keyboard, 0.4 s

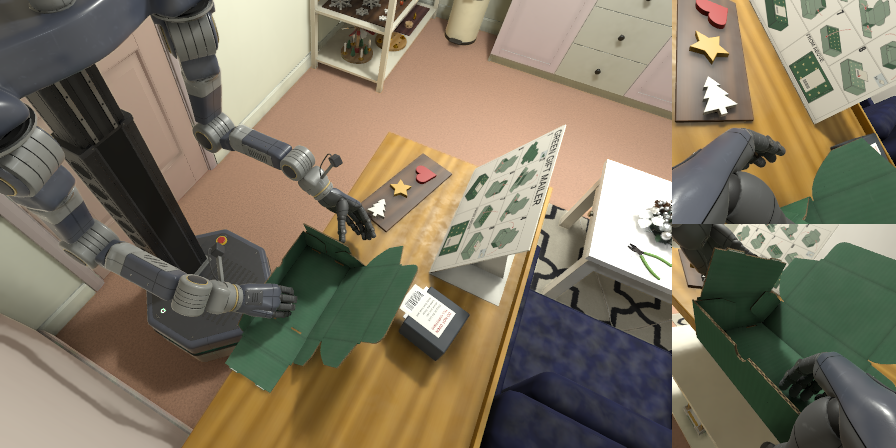R -121 917 370, 17 94 30, 99 -16 -5, 59, tips 15 10 124, 21 83 125, 4 84 125, -13 86 121, -28 87 109. L 83 840 505, 29 36 -89, -74 -50 -44, 93, tips 16 7 125, 21 -101 126, 4 -101 126, -12 -101 122, -28 -101 104. Base. Camera 933, 3 84 54, 100 -3 0

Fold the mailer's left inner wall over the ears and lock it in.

R> x1 thumb 0 1 0 ring 0 -1 0 L> d2 f7 s20 k7 e14 j4 thumb -1 0 -1
